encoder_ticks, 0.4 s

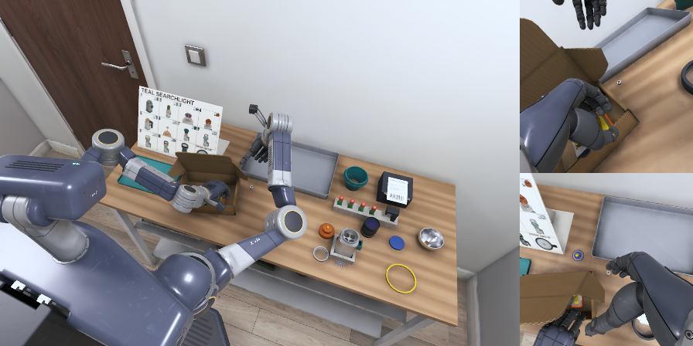R joints 23 83 -60 51 81 -93 44, 608 -117 235, -47 48 -74, 82 -6 -56, 96, tips 15 -9 124, 21 103 125, 4 103 125, -13 103 121, -28 101 104. L joints 7 81 -105 98 33 -76 106, 476 -70 104, 12 -14 -98, -99 1 -12, 28, tips 15 -25 124, 21 -69 125, 4 -69 125, -12 -68 122, -27 -71 109. Torso joints 577. Base. Camera -62 -433 1123, 56 23 -80, 40 -92 1
2311,2993,1361,2624,2966,992,2553,96,15,-9,124,21,103,125,4,103,125,-13,103,121,-28,101,104,2132,2974,857,3168,2423,1179,3254,28,15,-25,124,21,-69,125,4,-69,125,-12,-68,122,-27,-71,109,577,0,0,2048

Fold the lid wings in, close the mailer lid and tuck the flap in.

2315,2992,1362,2629,2965,988,2566,96,15,-9,124,21,103,125,4,102,125,-13,103,121,-28,102,103,2131,2967,849,3160,2404,1190,3259,28,15,-26,124,21,-68,125,4,-68,125,-12,-68,122,-27,-71,109,577,0,0,2048
